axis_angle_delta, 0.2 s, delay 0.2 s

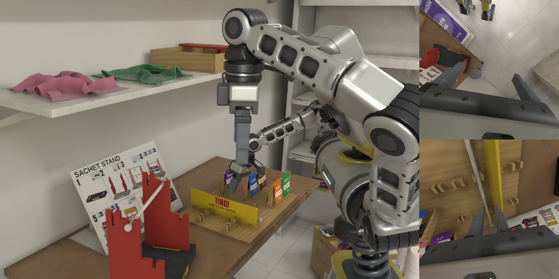R 330 -495 115, 35 5 -94, 48 85 22, 25. L 339 219 542, 0 0 -100, 0 100 0, 110. Base. Camera 374 902 774, 3 -95 -31, -100 -4 1

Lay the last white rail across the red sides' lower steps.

right position: 0.0 -0.3 -4.5; rotation: -0.36 0.54 -0.76 1.9
left position: 0.0 0.0 0.0
base: 0.0 0.0 0.0
